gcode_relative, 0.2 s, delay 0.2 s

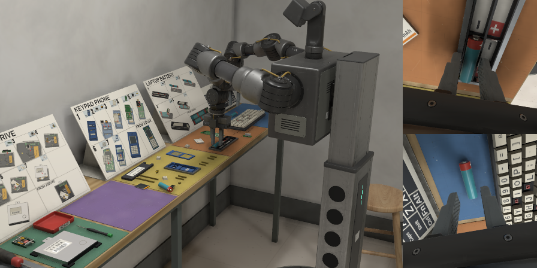R 650 -485 71, 0 0 -100, -99 -12 0, 30. L 479 -45 25, 0 0 -100, -100 -10 0, 25. Base. Camera -670 1820 811, 52 -79 -32, -83 -55 1

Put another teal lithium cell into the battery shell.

T1 G91 G1 X1.4 Y-0.3 Z-19.2
T2 G91 G1 X-3.2 Y29.0 Z20.0 A0.0 B0.0 C4.5 S29.8
